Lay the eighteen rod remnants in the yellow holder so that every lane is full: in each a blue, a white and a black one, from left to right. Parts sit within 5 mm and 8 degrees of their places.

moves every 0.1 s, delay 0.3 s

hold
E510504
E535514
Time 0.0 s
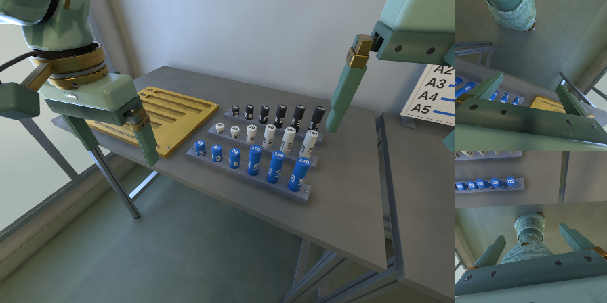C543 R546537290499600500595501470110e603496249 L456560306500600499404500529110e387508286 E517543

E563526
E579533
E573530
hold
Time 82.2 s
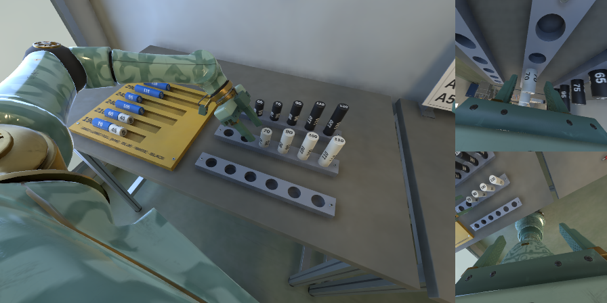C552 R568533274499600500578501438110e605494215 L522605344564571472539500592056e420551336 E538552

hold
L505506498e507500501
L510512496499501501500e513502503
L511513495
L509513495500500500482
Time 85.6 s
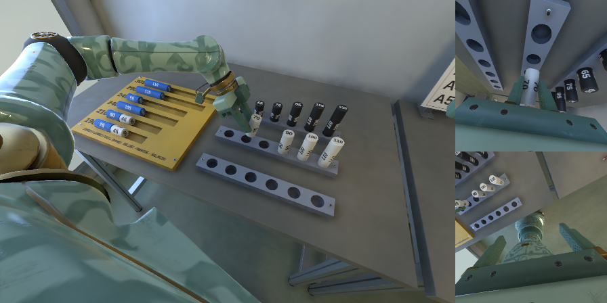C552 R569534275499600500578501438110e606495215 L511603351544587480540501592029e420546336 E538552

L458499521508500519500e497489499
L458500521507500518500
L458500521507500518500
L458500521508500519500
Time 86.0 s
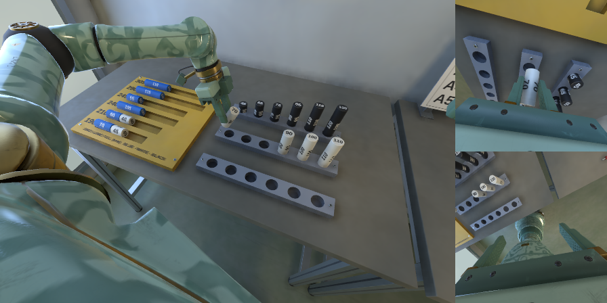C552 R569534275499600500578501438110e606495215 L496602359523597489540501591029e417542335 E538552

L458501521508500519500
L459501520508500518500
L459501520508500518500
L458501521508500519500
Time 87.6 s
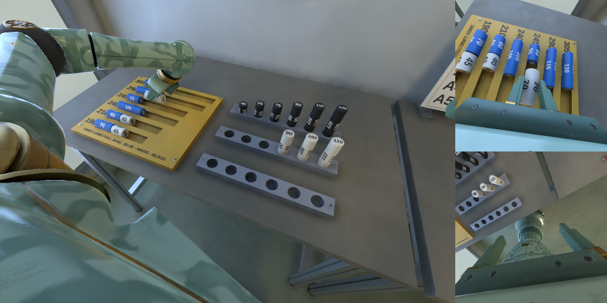C552 R569535275499600500578501438110e606495215 L433606391435571527540501592029e415543334 E538552

hold
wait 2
L493505502501500501500
L486512504
L484515504
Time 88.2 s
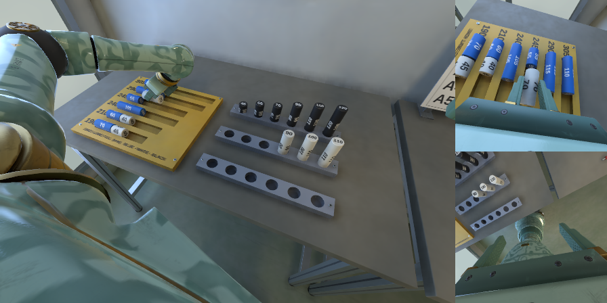C552 R569535275499600500578501438110e606495215 L432607392435570528540501592029e415543334 E538552

L486514504
L491511503
L495508501500500500513
L498504500
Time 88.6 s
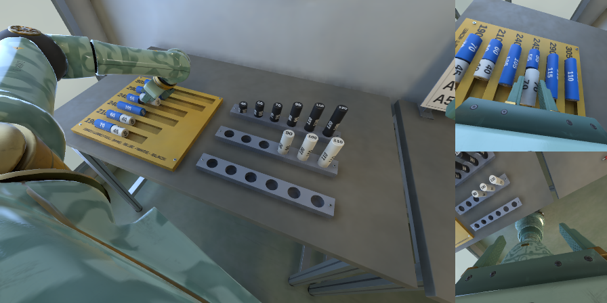C552 R569535275499600500578501438110e606495215 L427612393434570528540501592029e414545333 E538552

hold
hold
hold
hold
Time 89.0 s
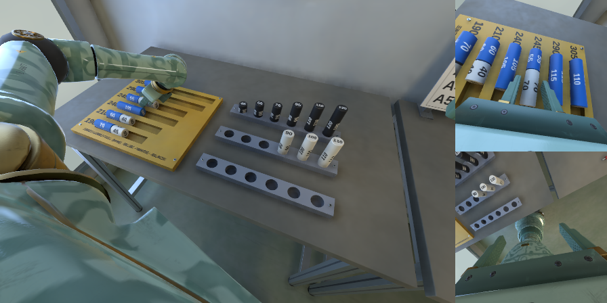C552 R569535275499600500578501438110e606495215 L425615394434570528540501592042e414546334 E538552

L501489499499500496500
L505478498497500491514
L518477491495500487500
L533482483493500485500
L544488478493500484500
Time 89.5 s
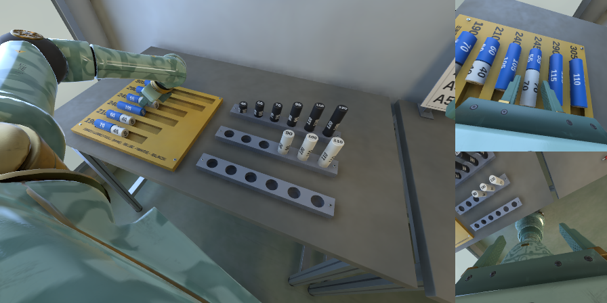C552 R569535275499600500578501438110e606495215 L425612394436572527540501592042e411544332 E538552

L548492477492499483500
L549494476492500482500
L550495475492500481500
L550497474492500481500
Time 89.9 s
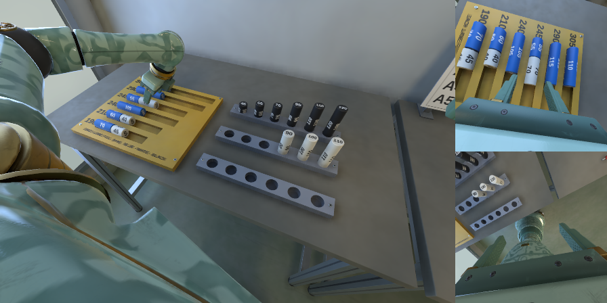C552 R569535275499600500578501438110e606495215 L440605387454586520540500592056e410542332 E538552

L550498474491500482500e508495505
L551498474491500482500
L551497474492500481500
L551498474492500481500
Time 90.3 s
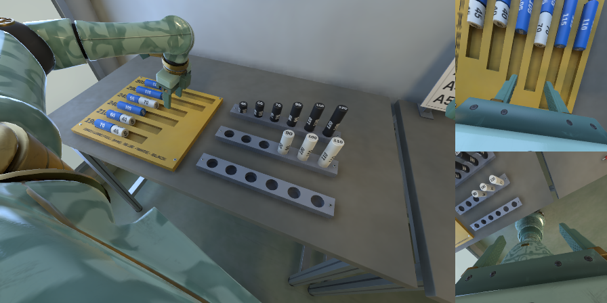C552 R569535275499600500578501438110e606495215 L460604377478597509540500592056e412540333 E538552

L551499474492500482500
L551499474492500482500
L551500474492499481500
L552500474491500481500
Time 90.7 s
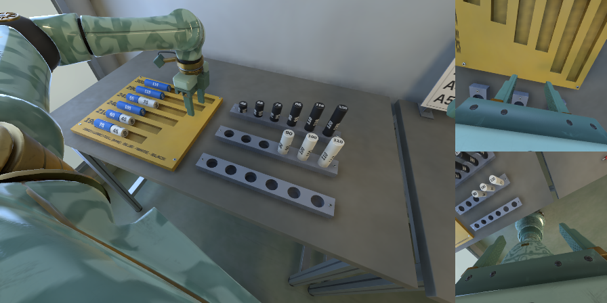C552 R569534275499600500578501438110e606495215 L481602366504600498540500592056e416540335 E538552

L552500474492500481500
L552500474492500481500e512508505
L551501474492500481500e514509505
L551503474492500481500e516513505
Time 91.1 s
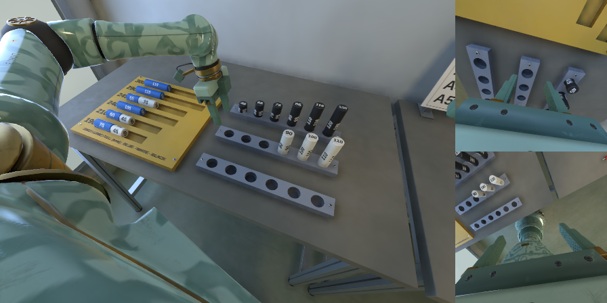C552 R569534275499600500578501438110e606495215 L505602354532594485540501592056e420543337 E538552

L550504475492500481500
L541505479494500484500
L530506485495499489500
L518505491497499493500
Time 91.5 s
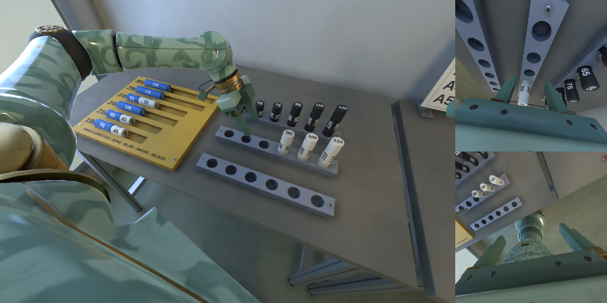C552 R569534275499600500578501438110e606495215 L524603345552582476540501592056e427548339 E538552

L509504495498500496500
L503502498
L501501499500500499500
hold
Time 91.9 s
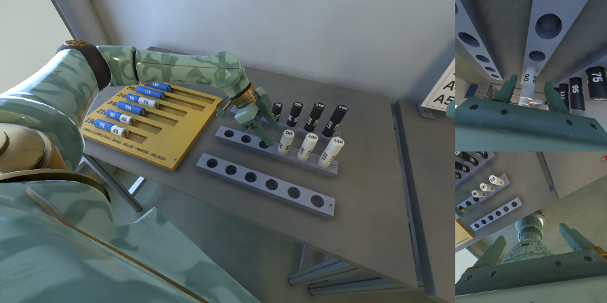C552 R569534275499600500578501438110e605495215 L535605339563573472540501592056e431553340 E538552

hold
hold
L505504497
L510509495
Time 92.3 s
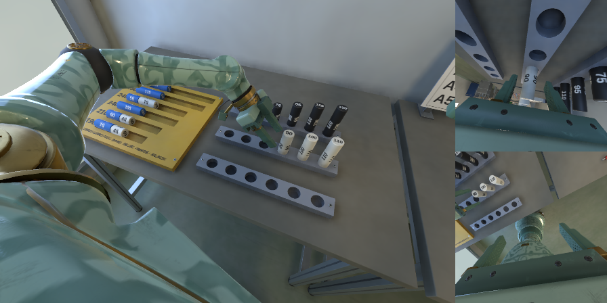C552 R569534275499600500578501438110e606495215 L535606339564572472540501592056e431553340 E538552

L511511495
L509510496500500500482
L507506496
L504503498
hold
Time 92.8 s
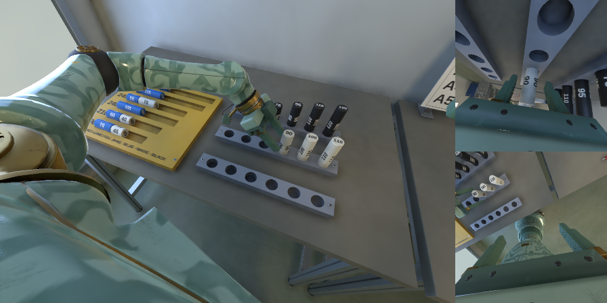C552 R569534275499600500578501438110e605495215 L539610337564572471540501592055e435556340 E538552

hold
L500500500500500500462
hold
hold
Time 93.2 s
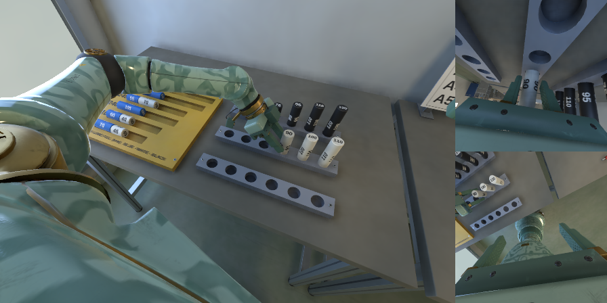C552 R569534275499600500578501438110e606495215 L541611337564572472540501592038e436556340 E538552

hold
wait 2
L500488499
L498476500
L490474503502500504500
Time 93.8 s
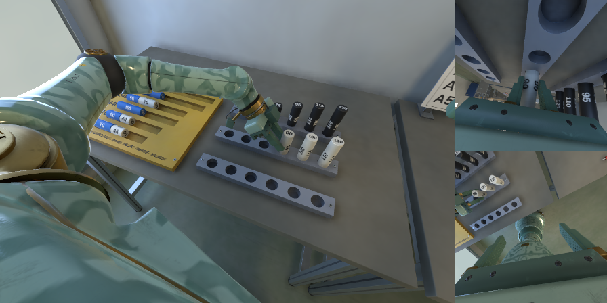C552 R569534275499600500578501438110e606495215 L541611337564572471540501592029e436556340 E538552

L479480507504500510500e493476502
L467485511506500514500
L460489514507500517500
L456492515507500518500
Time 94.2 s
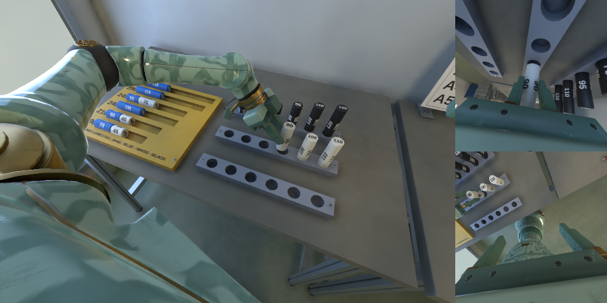C552 R569534275499600500578501438110e606495215 L535601339557578475540501592029e433550341 E538552

L456494515507500518500
L456496515508500518500
L456498515508500519500
L456499515507500519500
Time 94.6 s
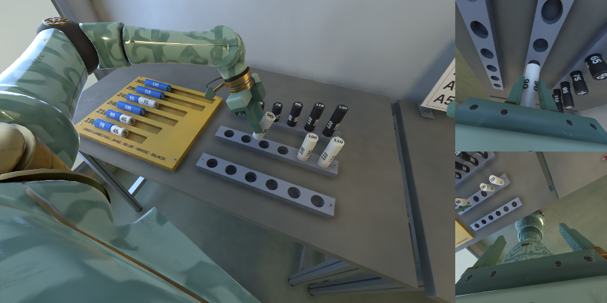C552 R569534275499600500578501438110e606495215 L517598345536592484539501592029e427542339 E538552

L456499515507500519500
L456500515508500518500
L456501515508501518500
L456502515507500519500e494491497
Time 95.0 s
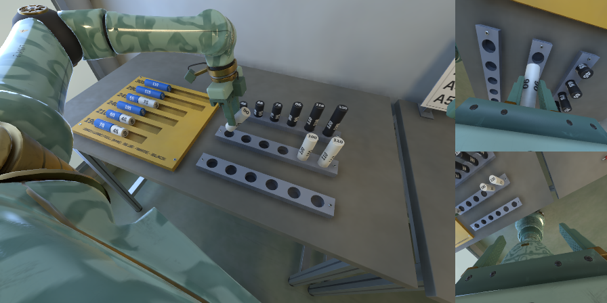C552 R569534275499600500578501438110e605495215 L501598351514599493539501592029e423538338 E538552

L457502515507500519500e494492497
L457503514508500519500
L457504514508500518500
L457505515508500518500
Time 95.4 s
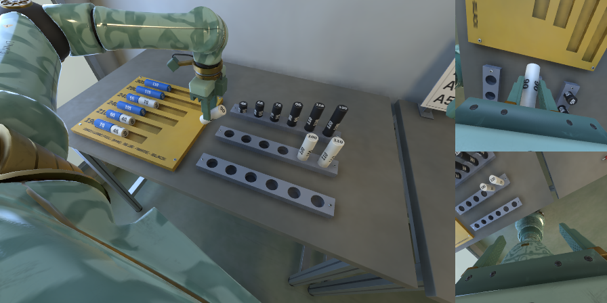C552 R569535275499600500578501438110e606495215 L483599358489599504540501592029e420535337 E538552

L457505515508500519500
L457506514508500519500
L457507514507500518500
L458509514507500518500
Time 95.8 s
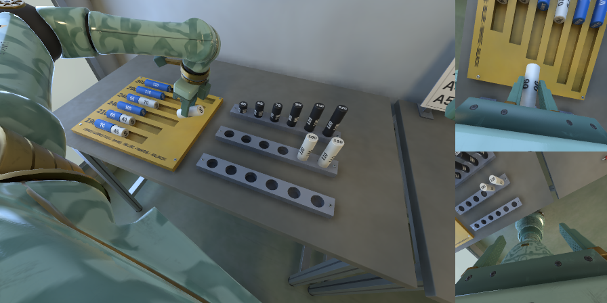C552 R569535275499600500578501438110e606495215 L466601364464592515540500592029e417536335 E538552

L460510513507500518500
L467509511507500515500
L476508508505500511500
L486505504503500507500
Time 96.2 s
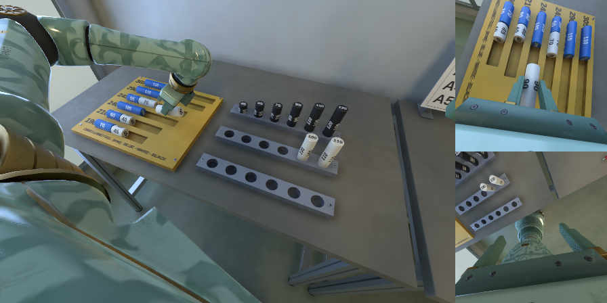C552 R569535275499600500578501438110e606495215 L449604370443579524539501592029e415538334 E538552

L493502502
L497501501
hold
hold
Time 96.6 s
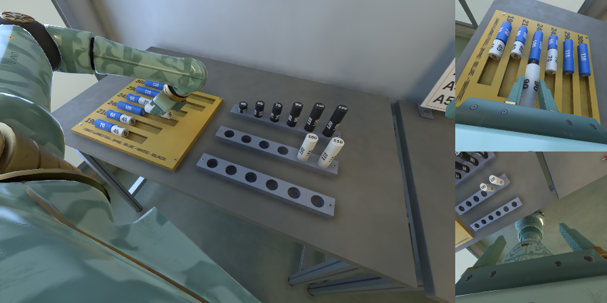C552 R569535275499600500578501438110e606495215 L442607373435570528539501592029e415540334 E538552

L500499499
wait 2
L493505503500500501500
L486511506
L484515507501500501500
L486514506501501500500
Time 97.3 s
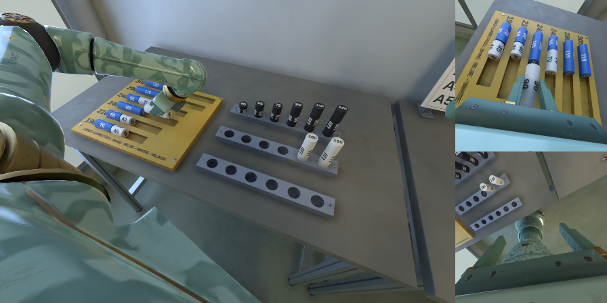C552 R569535275499600500578501438110e606495215 L440608373434570528540501592029e414540334 E538552

L491511504
L495507502500500500513
L498503500500500500500
hold
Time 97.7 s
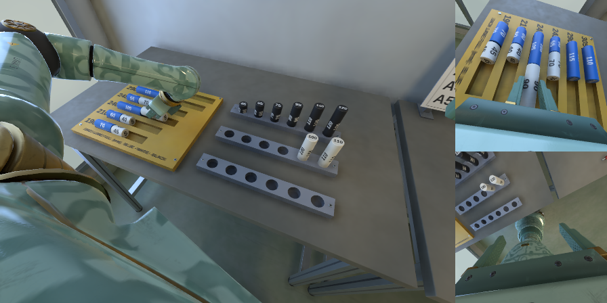C552 R569535275499600500578501438110e606495215 L435613376434570528540501592029e412543333 E538552

hold
hold
hold
L501489499499500496500
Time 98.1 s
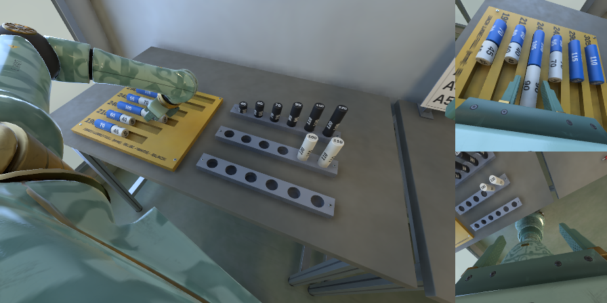C552 R569535275499600500578501438110e606495215 L434615376434570528540501592042e412543333 E538552

L505479498497500491514
L519477492494500487500
L534482487493500485500
L545487483493500484500
L550491481492500483500
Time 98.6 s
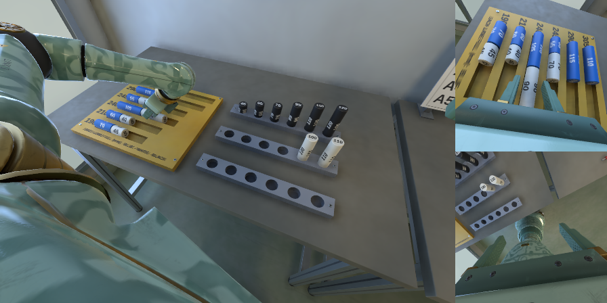C552 R569535275499600500578501438110e606495215 L436609375440576526540500592056e409541331 E538552

L551493481492500482500e513492508
L552495481492500482500
L553496481492500482500
L553496480492500481500
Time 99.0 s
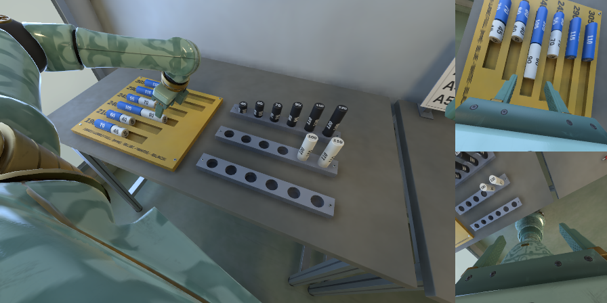C552 R569535275499600500578501438110e606495215 L455604368460590517540501592056e412538333 E538552

L552497480492500481500
L553497480492500481500
L553498480492500482500
L553498480491500482500
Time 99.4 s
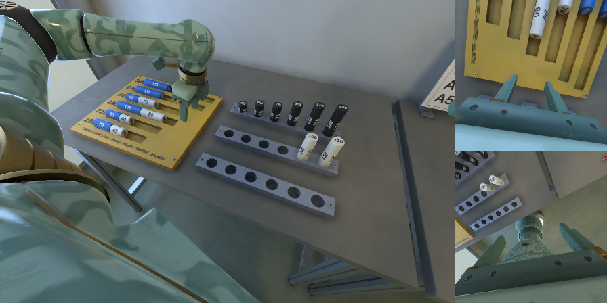C552 R568534274499600500578501438110e605495215 L476602360484599507540500592056e417536335 E538552

L553498480491500481500
L553499480492500481500e516505506
L554499480492500481500e517505506
L554499480492500481500
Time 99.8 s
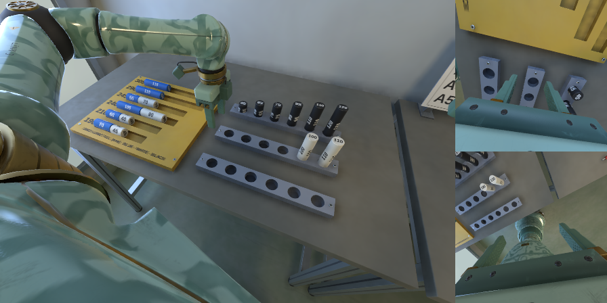C552 R568534274499600500578501438110e605495215 L498601352509599495540501592056e424538338 E538552

L554500480492499481500
L554501480492499481500
L554502479492500481500
L552503480493500481500
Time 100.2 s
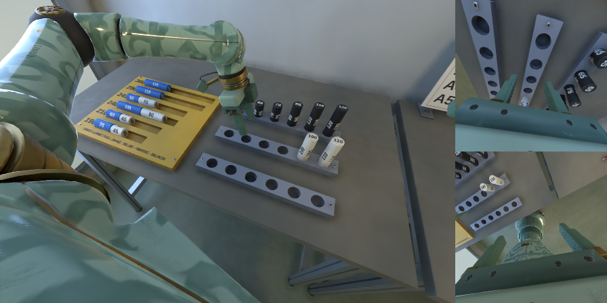C552 R569534274499600500578501438110e605495215 L520601344535592484540501592056e432541341 E538552

L542505483494500484500
L530506488496499488500
L518505493497499493500
L509504495498500496500
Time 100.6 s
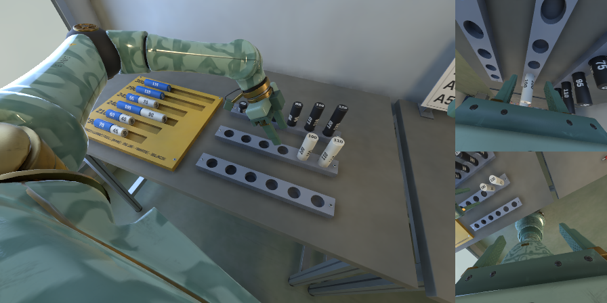C552 R569534274499600500578501438110e605495215 L544602335558577474540501592056e440550342 E538552

L504502498
L501501499
hold
hold
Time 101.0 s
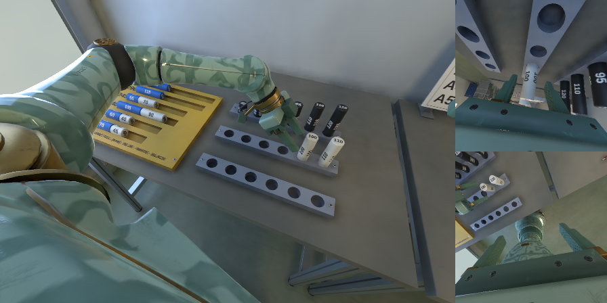C552 R569534274499600500578501438110e605495215 L549603333563572471540501592056e443553342 E538552

hold
L504505498
L509511496
L511513495
L509511496500500500482e509503500
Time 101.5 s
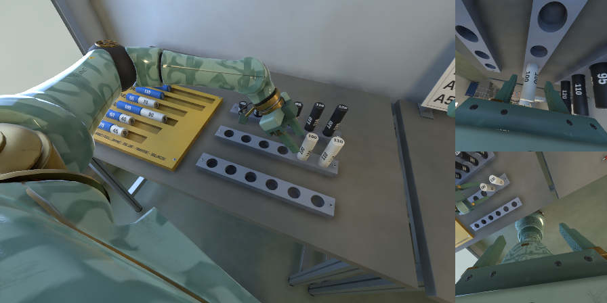C552 R569534274499600500578501438110e605495215 L549604333564572472540501592056e443554342 E538552

L506507497
L503503499
hold
hold
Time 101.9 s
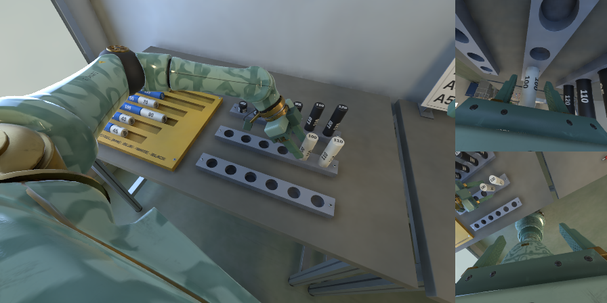C552 R569534274499600500578501438110e605495215 L553609331564572471540501592039e448555342 E538552

L500499499500499500462
hold
hold
hold
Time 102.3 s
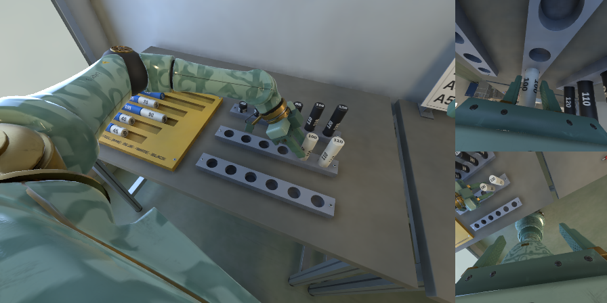C552 R569534274499600500578501438110e605495215 L554609331564572472540501592029e448556342 E538552

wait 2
L500487500
L498476501
L489475507502501505500
L478480516504501510500
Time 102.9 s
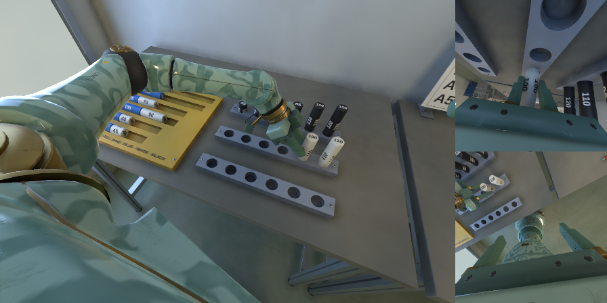C552 R569534274499600500578501438110e605495215 L554608331564572472539501592029e448555342 E538552

L468485524506500514500
L462490529507500516500
L459493532508500518500e491476500
L458495533508500519500e495478500
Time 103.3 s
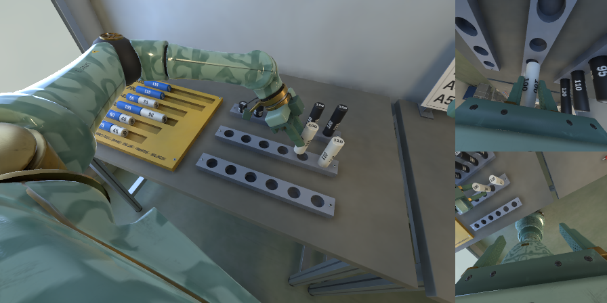C552 R569534274499600500578501438110e605495215 L548600336557578475540501592029e444547343 E538552

L458496534508500519500e495482499
L458499534507500518500e496485499
L458499534507500518500
L457500533508500519500
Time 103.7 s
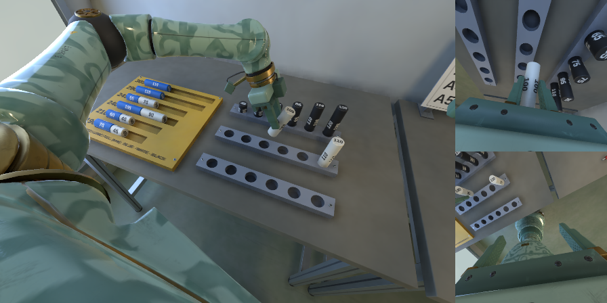C552 R569534274499600500578501438110e605495215 L531597349536592484540500592029e441539343 E538552

L458500533508500519500
L458501533508500518500
L458502533508500518500
L458502533508500519500
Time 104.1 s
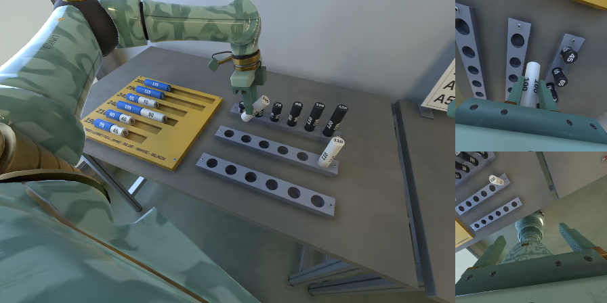C552 R569534274499600500578501438110e605495215 L514597363511599494540501592029e440534342 E538552

L459503533508500519500
L459504533508500518500
L459505533508500518500
L459506533508500519500e509501501
